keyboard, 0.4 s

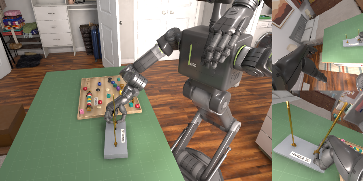R -97 590 698, 0 95 -31, -100 -3 -9, 3, tips 18 33 106, 18 58 108, 7 45 64, -11 43 56, -22 42 51. L 233 205 539, 0 100 0, 77 0 64, 96, tips 15 12 123, 21 -106 124, 4 -106 125, -13 -107 122, -28 -104 102. Base. Camera 643, 0 51 86, 100 0 0

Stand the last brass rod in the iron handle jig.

R> f3 x3
